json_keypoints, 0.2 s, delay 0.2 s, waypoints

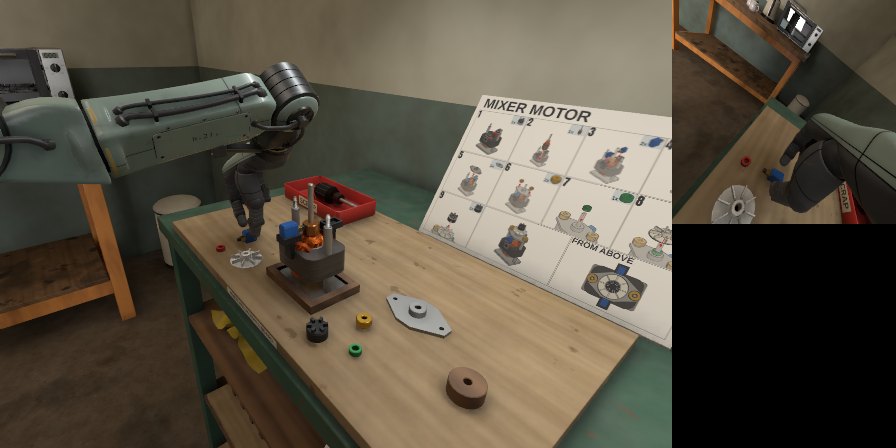R 555 283 56, -1 0 -100, -33 94 0, 15, tips 19 32 148, 20 80 150, 8 52 89, -14 48 80. Camera 524 -346 350, 27 86 -43, 96 -29 2
{"arm": {"points": [555.8, 282.7, 175.7, 560.8, 266.3, 55.6, 549.3, 299.5, 55.7], "thumb": [19.2, 31.9, 148.4], "index": [20.5, 80.1, 150.2], "middle": [8.3, 52.2, 89.4], "ring": [-13.5, 48.1, 79.5]}}

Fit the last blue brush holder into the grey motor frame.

{"arm": {"points": [555.2, 283.5, 161.9, 561.1, 266.4, 42.0, 549.9, 299.4, 41.8], "thumb": [19.9, 31.9, 148.4], "index": [20.4, 79.5, 150.1], "middle": [8.3, 52.3, 89.6], "ring": [-13.5, 48.1, 79.6]}}
